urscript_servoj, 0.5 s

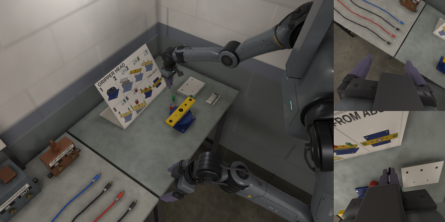R joints 36 17 15 33 -15 -71 14, 560 -475 90, 0 0 -100, -39 -92 0, 9. L joints -22 7 -7 136 9 -79 0, 399 237 304, 57 0 -82, 0 -100 0, 94. Torso joints 692. Base. Camera 321 598 1116, 15 -64 -76, -97 -23 0
servoj([0.6218, 0.3047, 0.2651, 0.5735, -0.2568, -1.2423, 0.2511]) # right
rq_move(232) # right
servoj([-0.3879, 0.1231, -0.1139, 2.3791, 0.1591, -1.3832, 0.0071]) # left
rq_move(0) # left
set_torso([0.692])
set_base([0.000, 0.000, 0.0000])

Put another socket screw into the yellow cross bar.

servoj([0.5468, 0.2746, 0.2940, 0.7487, -0.3126, -1.3397, 0.2687]) # right
rq_move(255) # right
servoj([-0.3878, 0.1251, -0.1142, 2.3810, 0.1599, -1.3843, 0.0077]) # left
